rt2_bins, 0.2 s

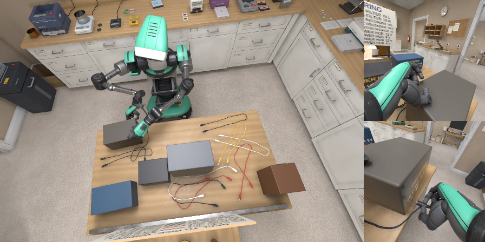R 572 -213 30, 43 5 -90, 12 -99 0, 0, tips 18 34 107, 18 55 109, 6 45 63, -10 42 56, -22 41 51. L 721 -201 151, -1 -80 -60, -91 25 -32, 14, tips 18 -27 105, 17 -69 108, 6 -43 74, -10 -40 66, -21 -40 59. Base. Camera 1130 144 1110, -43 0 -90, 10 99 -5

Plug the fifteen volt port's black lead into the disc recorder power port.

0 132 128 128 128 131 129 255 128 128 128 128 128 128 128 128 128 128 128 128 128 128 128 128 128 128 128 128 128 191 127 129 128 128 128 128 128 128 128 128 128 128 128 128 128 128 128 128
